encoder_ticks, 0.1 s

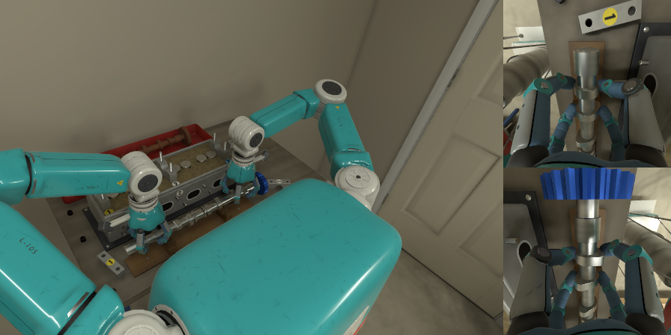R joints 95 62 -75 133 101 -84 -42, 330 -172 79, 1 0 -100, -69 73 -1, 38, tips 0 -25 122, 30 0 122, 0 27 122, -25 0 122. L joints 118 50 -98 126 -71 65 135, 336 108 79, 0 0 -100, 73 69 0, 38, tips 0 25 122, 28 0 123, 0 -26 123, -31 0 122. Torso joints 335. Base. Camera -132 300 732, 52 -57 -64, -66 -74 12
3130,2752,1194,3564,3193,1093,1567,38,0,-25,122,30,0,122,0,27,122,-25,0,122,3394,2618,929,3479,1237,2791,3585,38,0,25,122,28,0,123,0,-26,123,-31,0,122,335,0,0,2048

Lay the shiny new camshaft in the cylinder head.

3186,2769,1236,3535,3282,1051,1543,23,0,-4,111,-2,0,106,0,-6,104,7,0,103,3433,2648,970,3455,1312,2846,3542,23,0,3,110,-6,0,103,0,7,103,2,0,106,337,0,0,2048
